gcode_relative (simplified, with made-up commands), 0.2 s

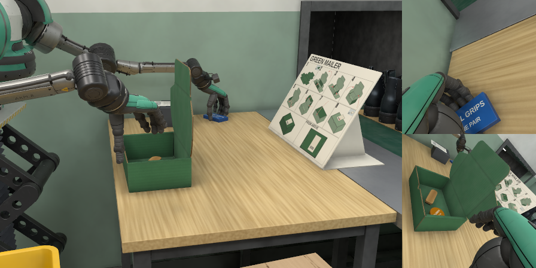R 418 -322 920, 12 23 -96, 48 84 26, 96, tips 15 -12 123, 21 106 124, 4 107 125, -13 107 121, -27 101 104. L 685 473 765, 0 1 -100, -83 -56 -1, 49, tips 15 -12 124, 21 -76 126, 4 -76 125, -13 -75 122, -27 -68 109. Base. Camera 479 -1237 1211, 8 95 -29, 100 -8 0

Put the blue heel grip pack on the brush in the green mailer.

T2 G91 G1 X0.0 Y0.0 Z0.0 A0.0 B0.0 C0.0 S45.0
T2 M100 (thumb) 0.6 -1.5 0.1
T2 M100 (index) 0.0 -0.2 -0.3
T2 M100 (little) -0.1 -1.8 0.0
